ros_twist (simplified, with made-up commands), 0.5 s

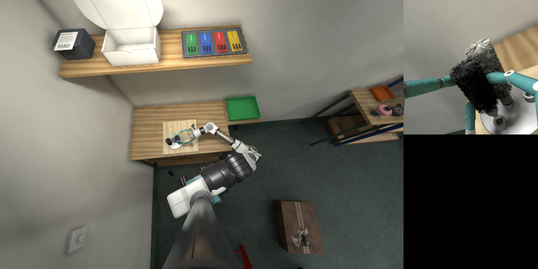R 426 -20 938, 17 95 -26, 45 -31 -84, 46, tips 0 -27 198, 28 16 199, -25 14 199. Base. Camera 24 -35 1982, 32 -16 -93, -46 -89 0

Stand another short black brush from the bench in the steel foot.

twist: {linear: {x: 0.000, y: -0.002, z: -0.024}, angular: {x: 0.00, y: 0.00, z: 0.00}}
gripper: {position: 0.030}
thumb: {thumb_x: 0.000, thumb_y: -0.002, thumb_z: 0.001}
index: {index_x: 0.000, index_y: 0.000, index_z: 0.000}
middle: {middle_x: 0.000, middle_y: 0.000, middle_z: 0.000}
cmd_vel: {linear: {x: 0.000, y: 0.000}, angular: {z: 0.000}}
